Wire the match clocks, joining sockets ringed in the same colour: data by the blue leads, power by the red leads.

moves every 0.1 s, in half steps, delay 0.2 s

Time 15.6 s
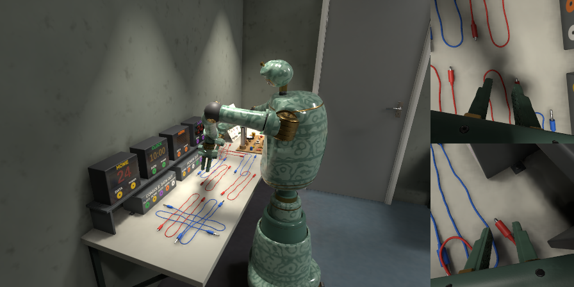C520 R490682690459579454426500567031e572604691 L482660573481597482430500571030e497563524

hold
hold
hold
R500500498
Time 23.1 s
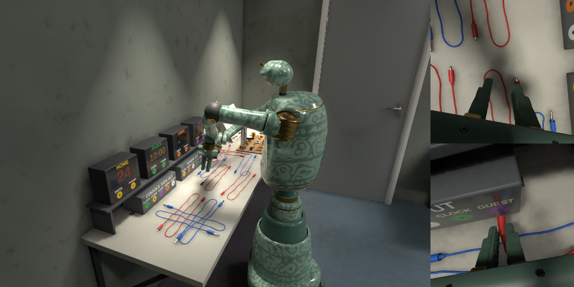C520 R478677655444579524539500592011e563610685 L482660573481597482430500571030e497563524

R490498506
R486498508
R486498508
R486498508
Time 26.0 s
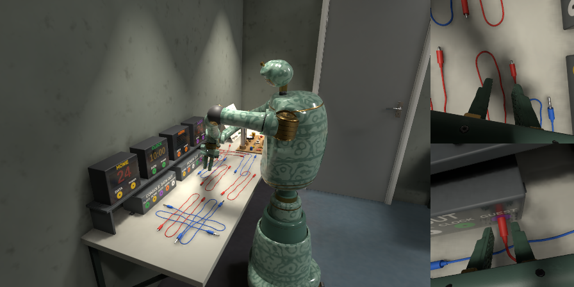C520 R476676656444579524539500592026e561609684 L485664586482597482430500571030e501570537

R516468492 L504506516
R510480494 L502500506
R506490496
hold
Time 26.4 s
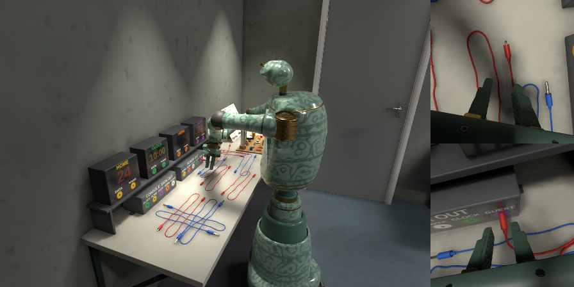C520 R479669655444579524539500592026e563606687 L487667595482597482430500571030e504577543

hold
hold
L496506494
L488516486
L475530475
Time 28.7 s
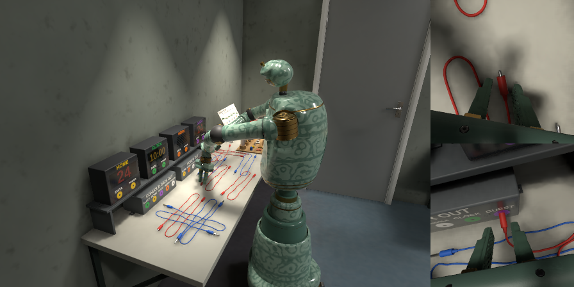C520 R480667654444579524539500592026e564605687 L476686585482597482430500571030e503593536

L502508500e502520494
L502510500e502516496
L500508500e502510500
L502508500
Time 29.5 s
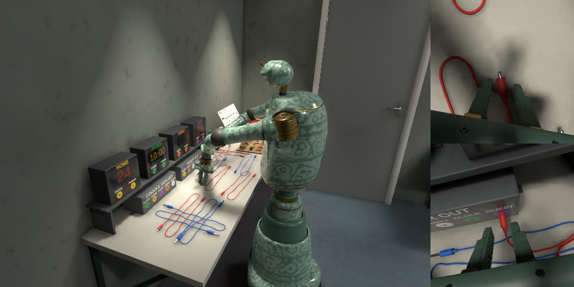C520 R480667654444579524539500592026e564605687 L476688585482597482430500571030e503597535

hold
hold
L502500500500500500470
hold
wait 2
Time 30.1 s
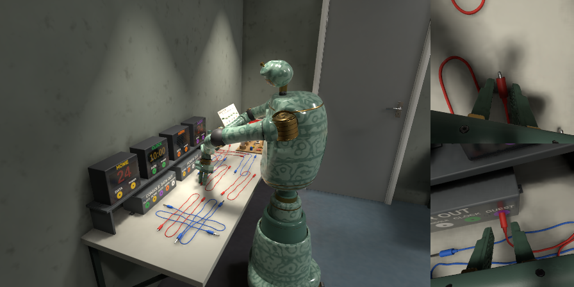C520 R480667654444579524539500592026e564605687 L476688585482597482430500571012e503597535

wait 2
R504496490500494500500 L502492498
R509490480500486498500 L502482498
R517482466498472496500 L498466498500504500500
R523476453498460494500 L492452494500510500500
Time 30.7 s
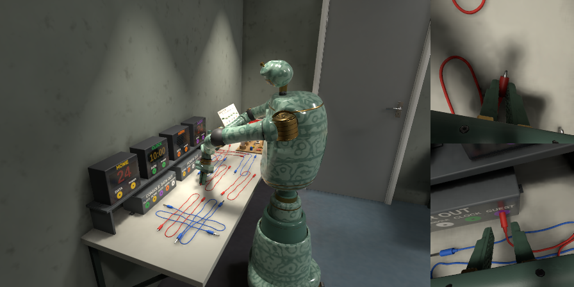C520 R480667653443579523538500593026e564605687 L476688585482597482430500571012e503597535

R528470439498450492500 L482440488500522500500
R532468429498442490503 L472434481500534500500
R534472425500440490500 L465432475500546500500
R534478425500440490500 L459436471500554500500
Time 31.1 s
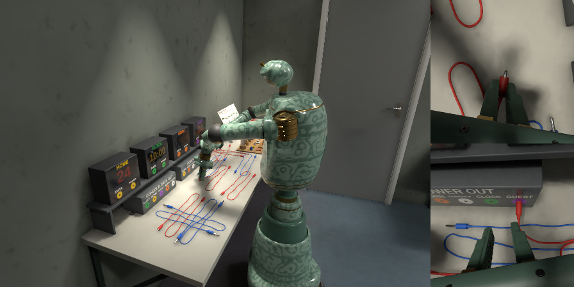C520 R485663644443582507512500599026e566602690 L474679584480597484436500577012e500590531

R534486427500438490500 L457448469500558500500
R534494427502438492500e482484498 L459464467500560500500
R536498427504438492500 L465484465498560500500
R534500429504440492500 L467500463500558500500
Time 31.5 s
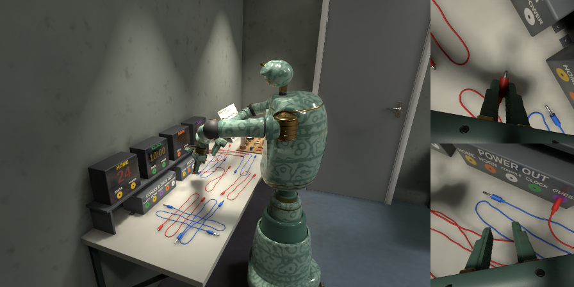C520 R492658628451585483467500594029e566598691 L466665578475597493470499595012e495581517

R532502437504446492500 L467510463500558500500e497512444
R527500447504454494500 L467514467500556500500e501514452
R521500461502466496500 L463518477500546502500
R513500474502480498500 L460520489500534502500
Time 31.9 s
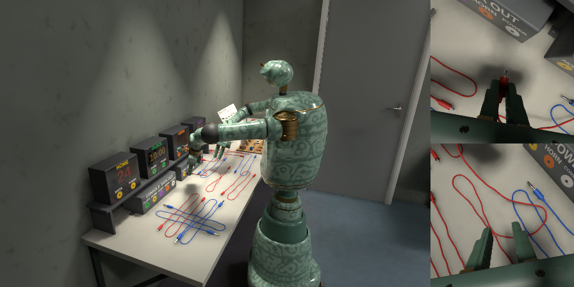C520 R499658615465588469434500575029e560596689 L459664571474597502507500600012e494583504

R506500488502490498500 L464522501500522500500
L468522507
L480518507500504502500
L492514504
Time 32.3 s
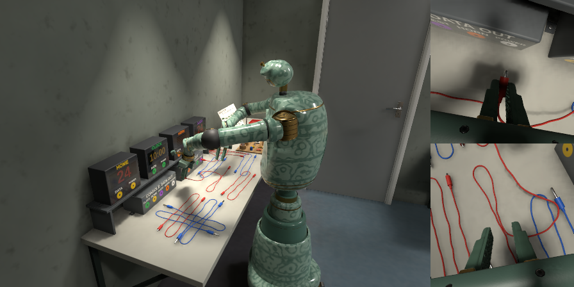C520 R502658607474590465419500558029e556596686 L450669567476597510539500592012e494588502

L498506502
hold
hold
hold
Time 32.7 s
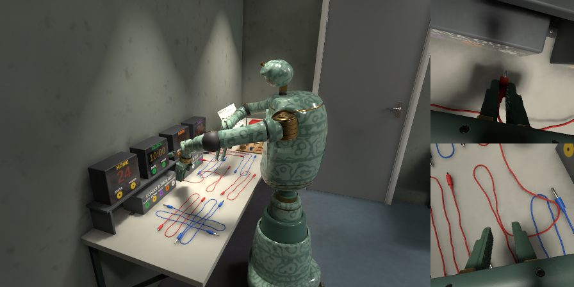C520 R502658607475590465419500558029e555596686 L447672568476596511540500592012e495591504

L496508500
L492518502
L486530506
L482532508502500502500
L484524508
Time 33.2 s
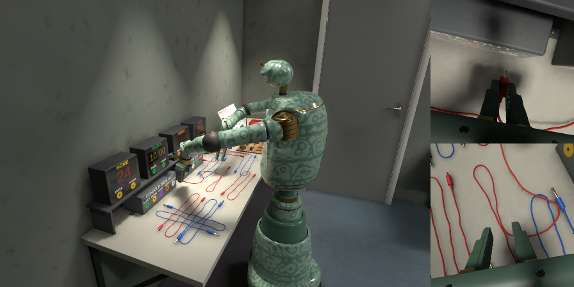C520 R502658607475590465419500558029e556596686 L446674568476596511540500592012e495592506

L488512506
hold
hold
hold
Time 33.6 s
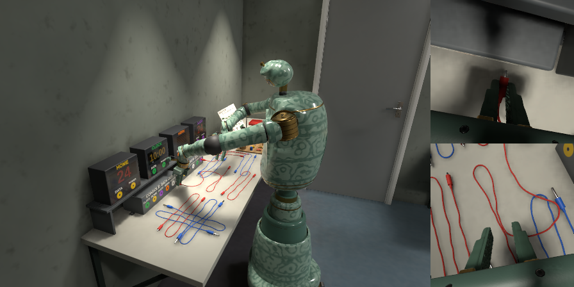C520 R502658607475590465419500558029e555596686 L443680569475596511540500592012e497597510

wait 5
L502498500
hold
L500498500
L494498502
L492498506
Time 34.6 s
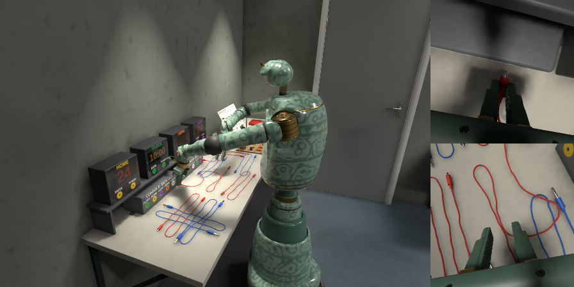C520 R502658607475590465419500558029e556596686 L443680569475596511540500592012e497597510

L492500506
L492500504
L492498504
L492498504
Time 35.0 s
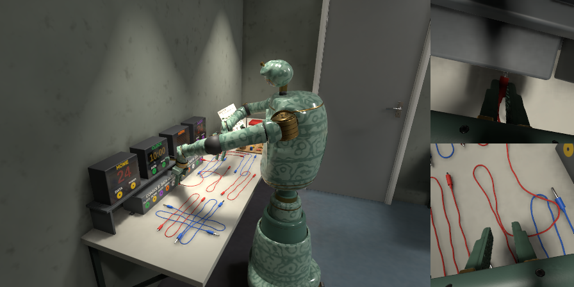C520 R502658607475590465419500558029e556596686 L441680570475596511540500592012e497598513

L488496506
L486496506
L484496508
L482494508
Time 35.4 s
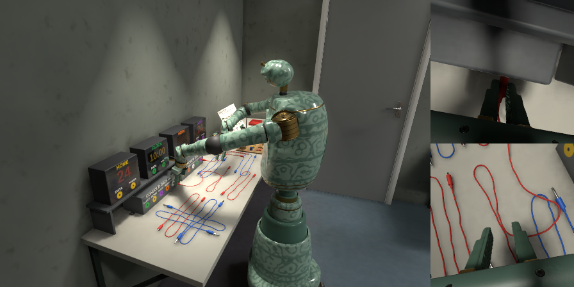C520 R502658607475590465419500558029e555596686 L440680571477597511540500592012e498599515

L482494508
L478494509
L478494509
hold
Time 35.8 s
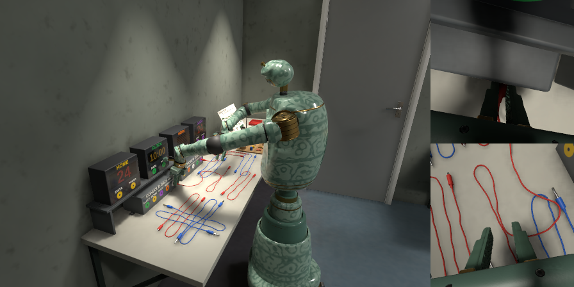C520 R503658607475590465419500558029e556596686 L439680571477597510540500592012e499600518

L486494508
L488494506
L492494504
L496494502
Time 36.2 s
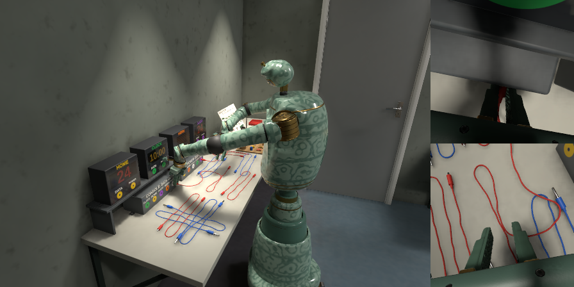C520 R503658607474590465419500558029e556596686 L439680571477597510540500592012e499600519

L500494502502500504500
L504494500
L506494498
L508492498
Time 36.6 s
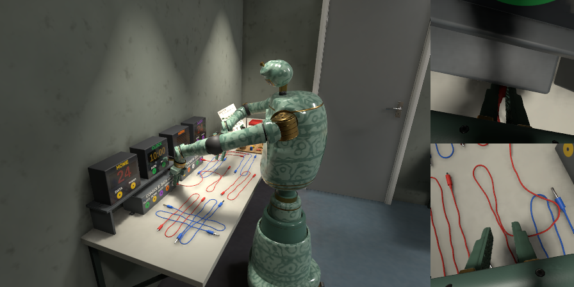C520 R502658607475590465419500558029e556596686 L439680571476597510540500592012e498599517

hold
L510492498
hold
hold
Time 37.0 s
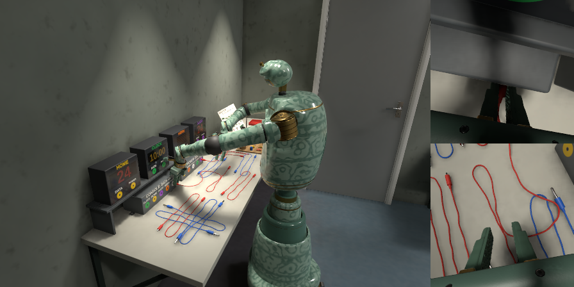C520 R502658608475590465419500558029e556596686 L439680571475596511540500592012e498599515

hold
L504494498500500500515
R502498500 L502496500
hold
L502496500
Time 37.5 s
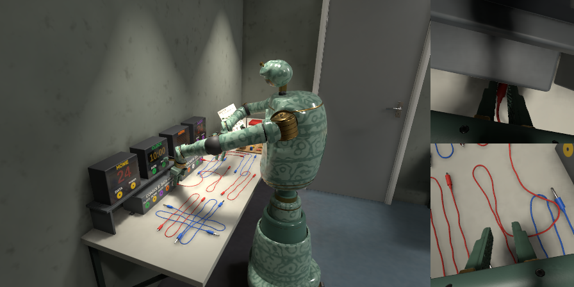C520 R502658608475590465419500558029e555596686 L439680571475596511540500592017e498599515

L508484496
L516470492e487470472
L526456491500504500500
L534444491500512500500
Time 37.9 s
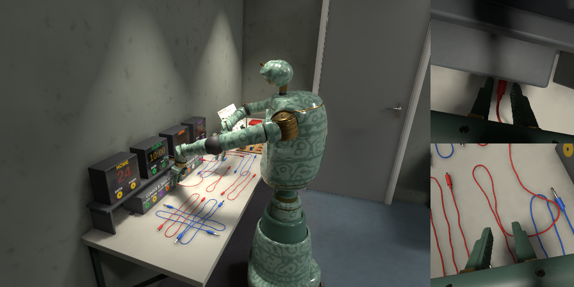C520 R502658608475590465419500558029e556596686 L440679571475596511540500592027e497598514

L542436493500520500500
L548432495502526500500
L554432499502534500500
L556432501502538502500
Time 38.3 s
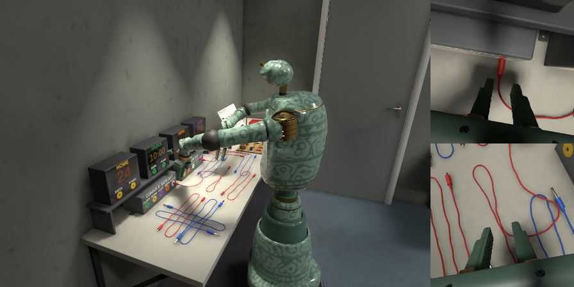C520 R502658608475590465419500558029e556596686 L446668569475596513547500588027e495589503

L556432503502540502500
L556432503502540500500e503458464
L556432501502540500500
L556432501502540502500
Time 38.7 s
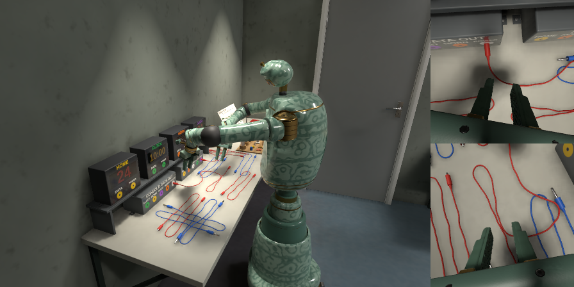C520 R502658608475590465419500558029e556596686 L458653570478595521568500573027e494580493

L550438503502536502500
L544446503502532500500
L534460501500524498500
L522472501500516500500
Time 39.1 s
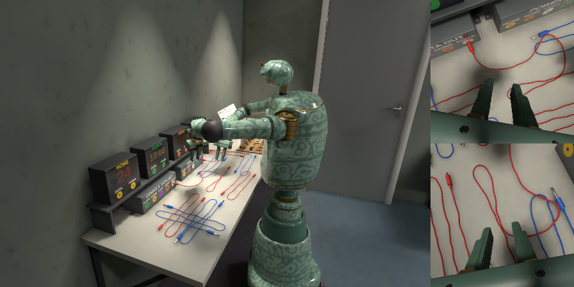C520 R502658608475590465419500558029e556596686 L468641570482595527584500554027e496573486

L512486500500508500500
L504494500
hold
hold
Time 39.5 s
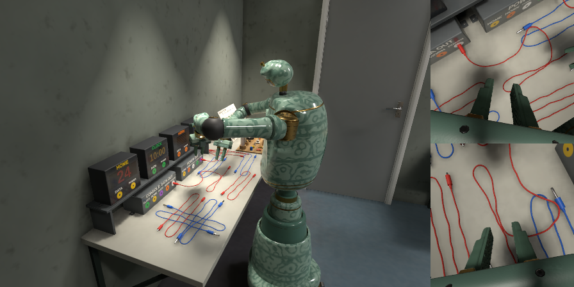C520 R502658608475590465419500558029e556596686 L474633570487594530592500540027e496570484

B500500499
B503496489
B508490472
B512485455
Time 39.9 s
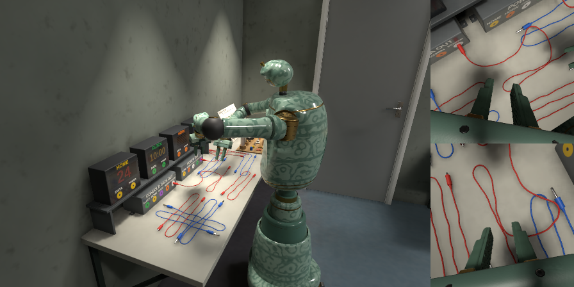C520 R502658608475590465419500558029e556596686 L474633571487594530592500539027e496570484

B514481445
B514481445
B512485455
B507491473
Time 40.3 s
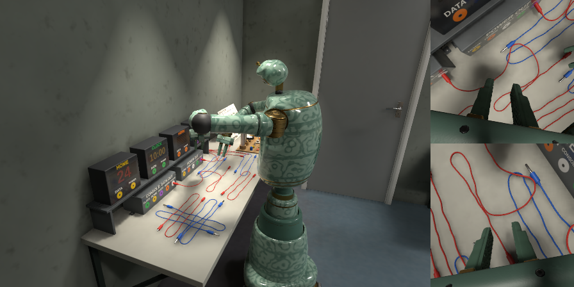C520 R506658629470590469428500569029e568596697 L473633596492595532597500526027e485570503

R500498494
hold
hold
hold
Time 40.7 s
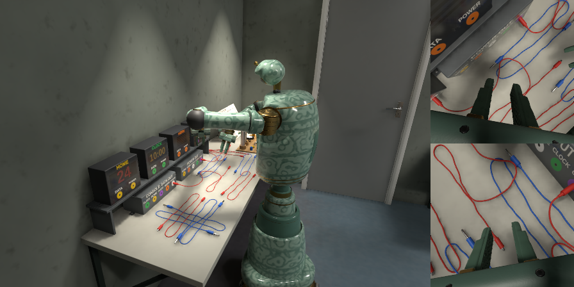C520 R509658638468590470432500574029e578596704 L474633608494595532598500520027e478570518

hold
R492502498
R480504493
R460510489
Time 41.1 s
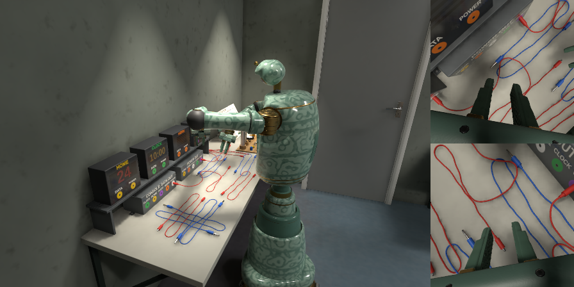C520 R509658638468590471432500574029e578596704 L474633608494595532598500520027e478570518

R444516487
R428520484
R420520482
R426518482
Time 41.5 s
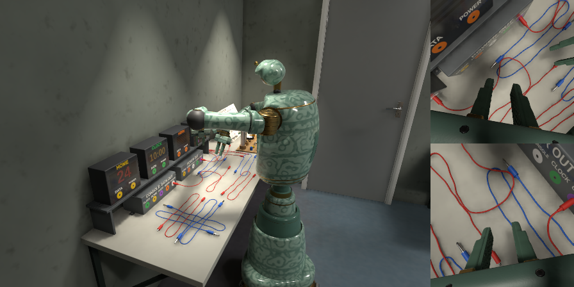C520 R501661636468590471432500573029e571598700 L474633608493595532598500520027e478570518

R436516486
R454512491500502502500
R472506493
R488502496
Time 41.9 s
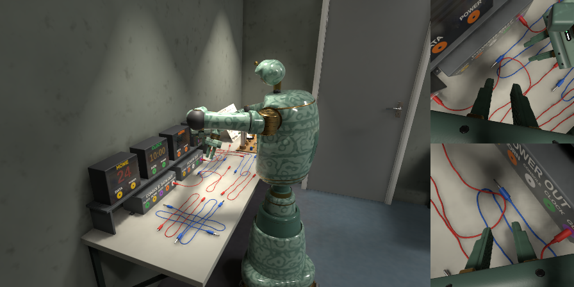C520 R484665632468590470432500574029e559601692 L474633607493595532598500520027e478570518

hold
R500498500
hold
R498500498
R488512488500496500500
R475524471500492500497
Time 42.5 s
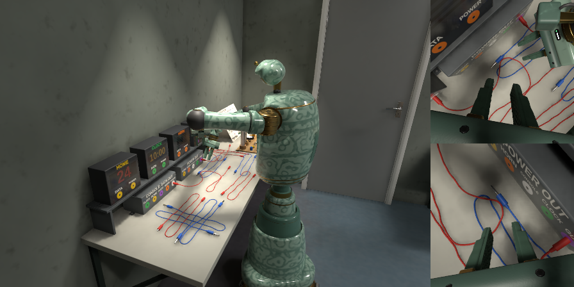C520 R481666632467590471433500574029e556602690 L474633608493595532598500520027e478570518

R461534457500488500500
R453540451500486500497
R451544449500486500500
R455544453500488500500
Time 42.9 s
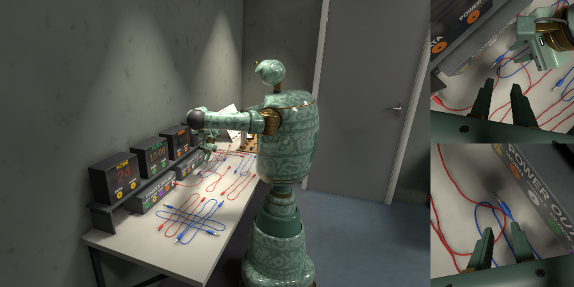C520 R476671626469590469429500570026e551605683 L474633607493595532598500520027e478570518

R471540469500492502500
R488538486
R500530502
R506522512
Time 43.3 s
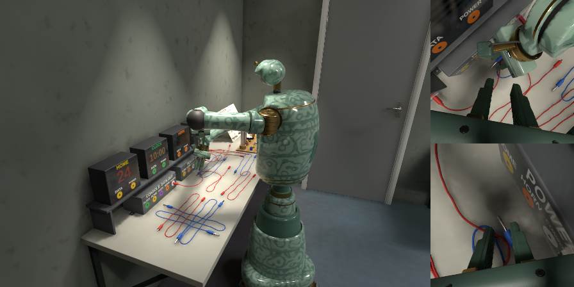C520 R467680617473590466423501564025e544611669 L474633607493595532598500520027e478570518

R509510520
R511502524
R511500522
R510500518
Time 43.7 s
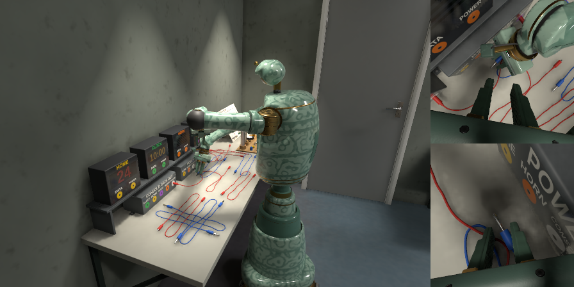C520 R468685619472590466423500564025e545614668 L474633607494595532598500520027e478570518

R506498510
hold
hold
R500500500
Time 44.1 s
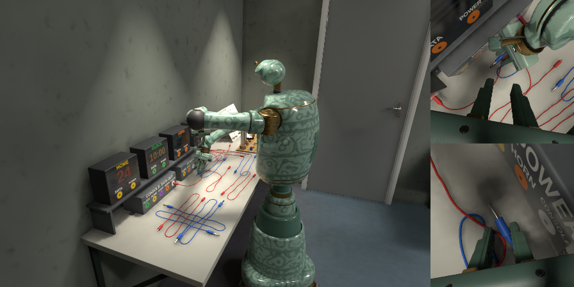C520 R469685623472590466423500564025e547614672 L474633608494595532598500520027e478570518

hold
R496498496
R492496494
R490496492
R490498490
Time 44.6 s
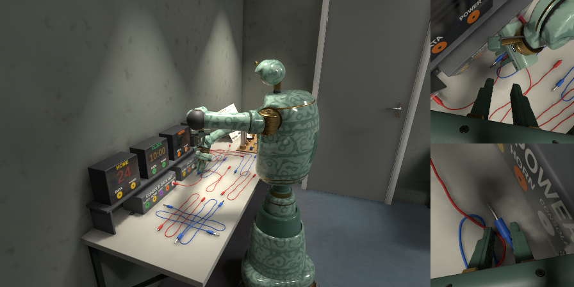C520 R469685622472590466423500564025e547614671 L474633608494595532598500520027e478570518

R492500492
R494502498
R496502500500498498475
R498502500
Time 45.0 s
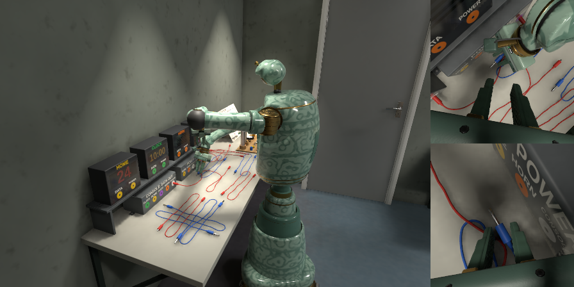C520 R468685621471589466423499564025e546614670 L474633608493595532598500520027e478570518

hold
hold
R496504502
R492504504
